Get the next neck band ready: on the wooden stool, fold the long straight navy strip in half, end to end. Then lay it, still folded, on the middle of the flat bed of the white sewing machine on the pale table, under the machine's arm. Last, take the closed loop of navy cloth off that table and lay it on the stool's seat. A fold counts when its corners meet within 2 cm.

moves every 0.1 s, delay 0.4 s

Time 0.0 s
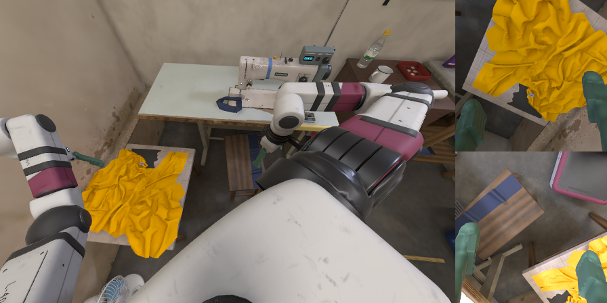C560 R536623318500600500423500436100e595560317 L377623301500600500423500436100e416586258

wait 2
R498501499499502501500
R494501497498506503500
R490502496498509505500
R486503495497513507500
R483503495495517509500
R479503494493521511500
R475502493491524513500
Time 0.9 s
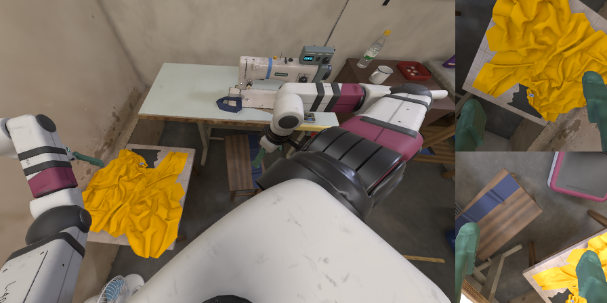C560 R535624317498600499420498439100e595561316 L377623301500600500423500436100e416586258

R472500494489528514500
R470498495487532515500
R468497497484534516500
R466494499481537517500
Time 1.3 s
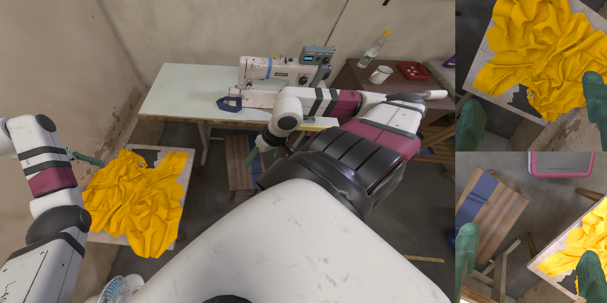C560 R528625315484599494409483462100e595565314 L377623301500600500423500436100e416586258

R466491503478540518500
R467488507474541519500
R470487512471543520500
R473485517468544521500
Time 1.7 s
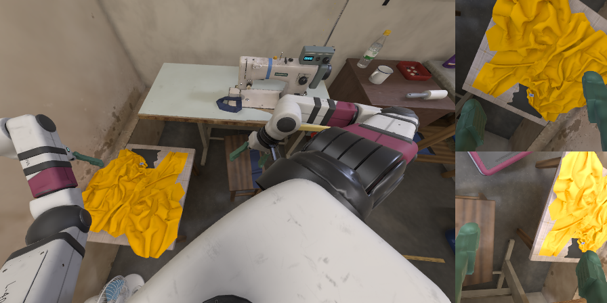C560 R514624313458590488409459513100e596572310 L377623301500600500423500436100e416586258

R477483522464545522500
R483483528461544524500
R490485532459544526500
R498488536458544528500
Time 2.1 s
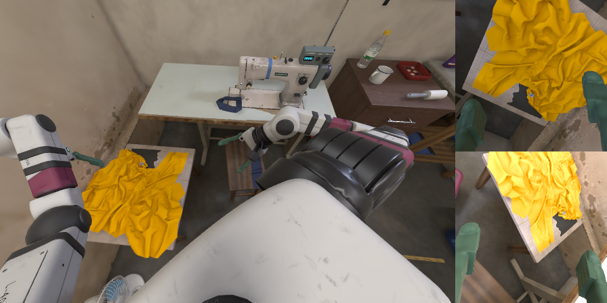C560 R500620316429570493451458576100e596581302 L377623301500600500423500436100e416586258

R507491539457544531500
R516495540458542533500
R524500539459541535500
R532506537460541537500
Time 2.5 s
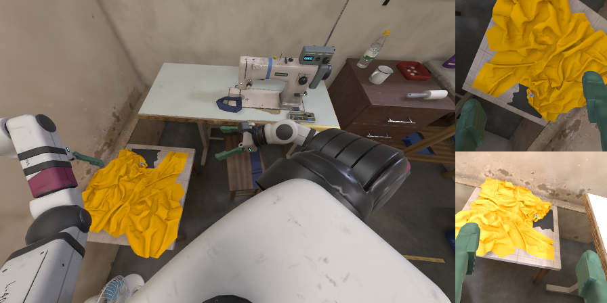C560 R492613328411543515521509597100e594590292 L377623301500600500423500436100e416586258

R539512533462540539500e487514469
R545518527465540540500e486513469
R550523521469540541500e485511469
R553527514473539541500
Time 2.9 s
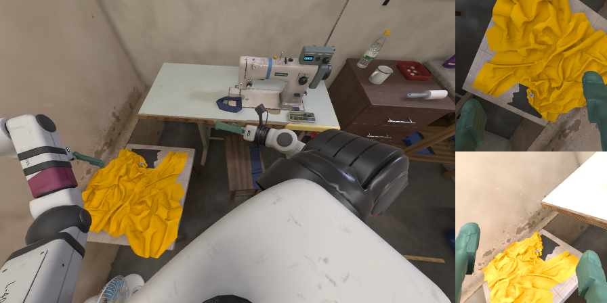C560 R498610346417521552546578542100e590598279 L377623301500600500423500436100e416586258

R554531506477539539500
R554533498481538537500
R553534490484537536500
R550534484488537533500
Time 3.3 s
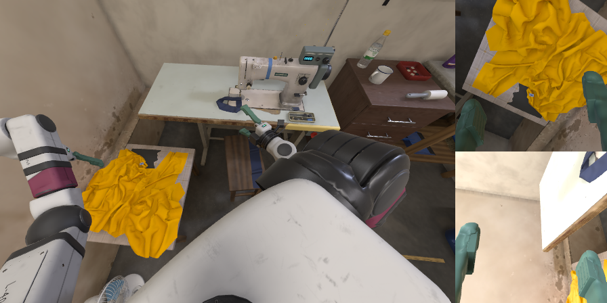C560 R517618358448516584493597477100e585604267 L377623301500600500423500436100e416586258

R546533479491536530500
R541531476493533527500
R536528474495531523500
R532526472497529520500
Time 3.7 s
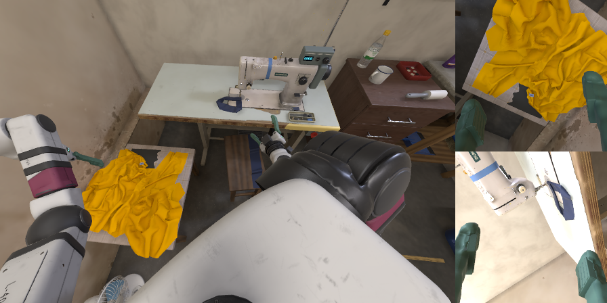C560 R541631358489526596428564474100e579606255 L377623301500600500423500436100e416586258

R527522472498526516500
R522519474499523513500
R518516476500520511500
R514512480500516509500
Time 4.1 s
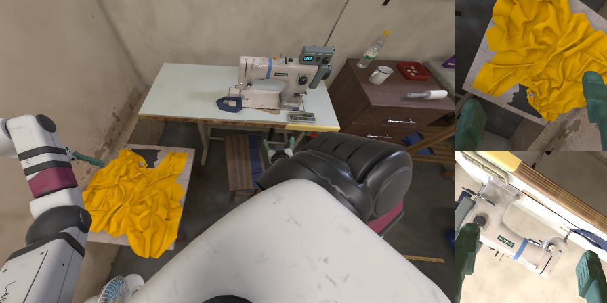C560 R559645348523539589404527513100e572607247 L377623301500600500423500436100e416586258

R510509485500512506500
R506506489500508503500
R503503494500504502500
R502501498500502501500
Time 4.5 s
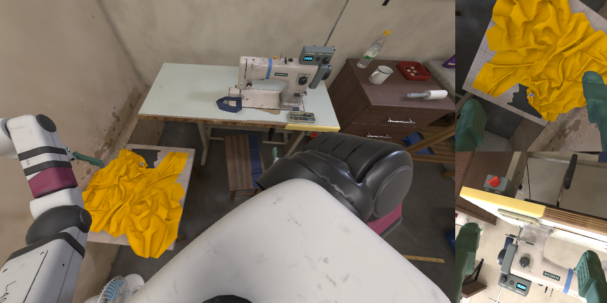C560 R569654336543547577411506546100e567607242 L377623301500600500423500436100e416586258

hold
hold
hold
R499502500 L500502500
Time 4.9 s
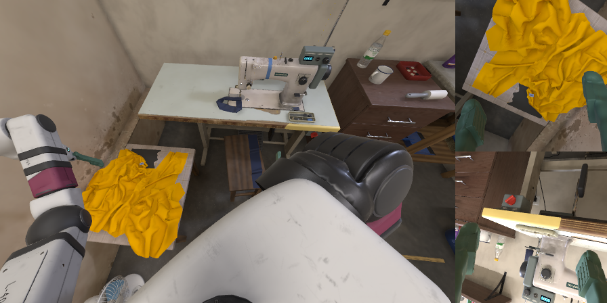C560 R572656331549550571418500557100e565607240 L377623301500600500423500436100e416586258

R499506500e500507500 L500506500e500507500
R500510500e500512499 L500511500e500512500
R501514500e501515499 L500514500e500516500
R500518500e501518500 L500517500e500518500
R500522500e500520501 L500522500e500521500
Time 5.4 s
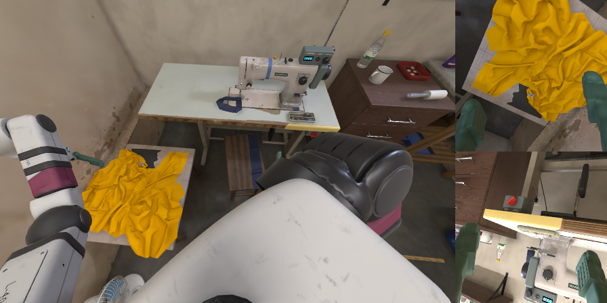C560 R572657331550550571418500558100e565607240 L377624301500600500423500436100e416586258

R500524500e500521502 L500525500e501522499
R500525500e500521502 L500525500e501522499
R500522500e500520501 L500522500e500521500
R500519500e500520500 L500520500e500520500
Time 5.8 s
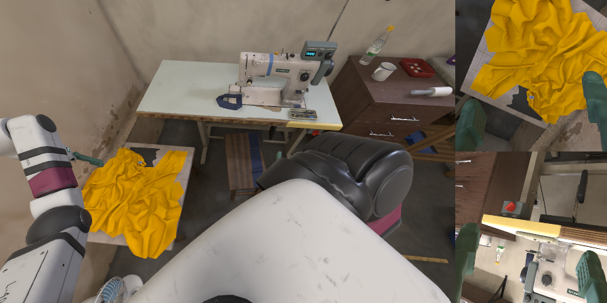C560 R572657331550550571418500558100e565607240 L377623301500600500423500436100e416586258

R500519500e500520500 L500519500e500520500
R500520500e500520500 L500520500e500520500
R500519500e500520500 L500519500e500520500
R500520500e500520500 L500520500e500520500
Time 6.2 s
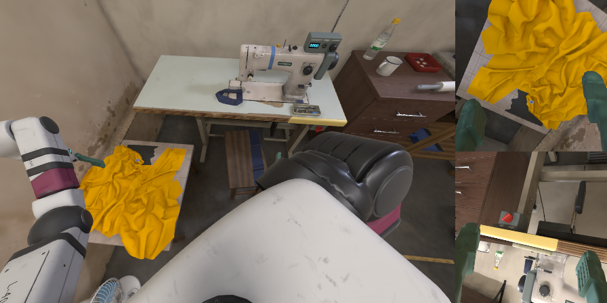C560 R572658331550550571418500558100e565608241 L377625301500600500423500436100e417587258

R500520500e500520499 L500519500e500520500
R500520500e500520500 L500520500e500521500
R500520500e500520499 L500520500e500521500
R500521500e500520500 L500521500e500521500
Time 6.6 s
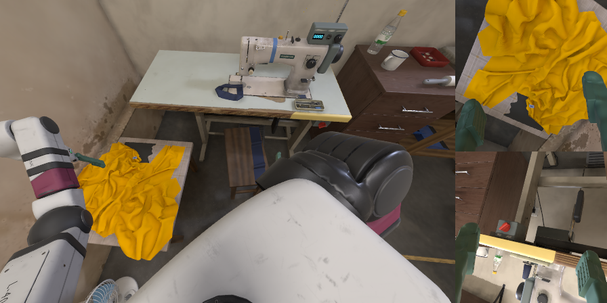C560 R572658331550550571418500558100e565608241 L377625301500600500423500436100e416587258

R500520500e500520500 L500520500e500520500
R500519500e500520499 L500519499e500520500
R500520500e500520499 L500519500e500520500
R500521499e500520500 L500521500e500521500
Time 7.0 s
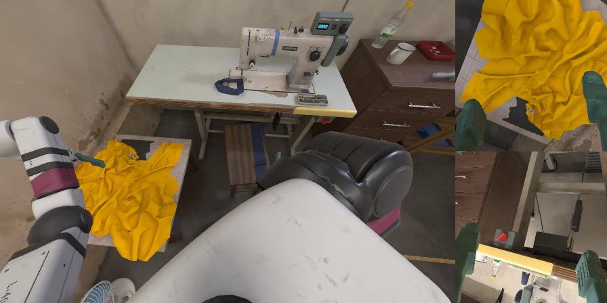C560 R572658331550550571418500558100e565608241 L377625301500600500423500436100e416587258

R500520500e500520499 L500520500e500520500
R500519500e500520500 L500520500e500520500
R500520500e500520500 L500520500e500520500
R500520500e500520500 L500520500e500520500
